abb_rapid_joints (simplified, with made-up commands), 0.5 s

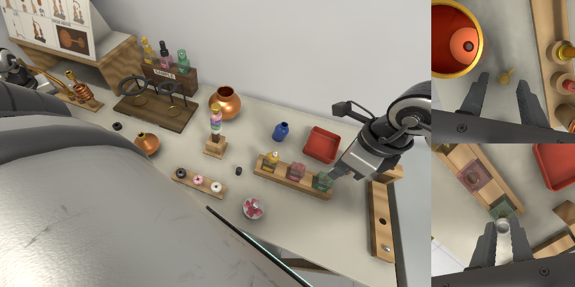R joints 71 30 -81 104 -106 94 -7, 409 -84 114, 0 0 -100, 98 -18 0, 19. L joints 123 123 -123 66 -113 67 32, 105 764 47, 4 25 -97, 98 -18 -1, 38. Torso joints 392. Base. Head 37 57. Camera 96 42 502, 43 33 -84, 60 -80 0
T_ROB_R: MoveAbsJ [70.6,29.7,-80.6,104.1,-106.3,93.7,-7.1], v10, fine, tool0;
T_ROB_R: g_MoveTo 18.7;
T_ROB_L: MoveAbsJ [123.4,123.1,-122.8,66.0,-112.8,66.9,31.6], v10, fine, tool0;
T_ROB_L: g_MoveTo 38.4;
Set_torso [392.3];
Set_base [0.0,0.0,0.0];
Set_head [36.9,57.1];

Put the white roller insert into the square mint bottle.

T_ROB_R: MoveAbsJ [69.9,29.7,-80.9,103.7,-107.1,93.0,-6.3], v20, fine, tool0;
T_ROB_R: g_MoveTo 9.9;
Set_base [-0.3,0.1,0.0];
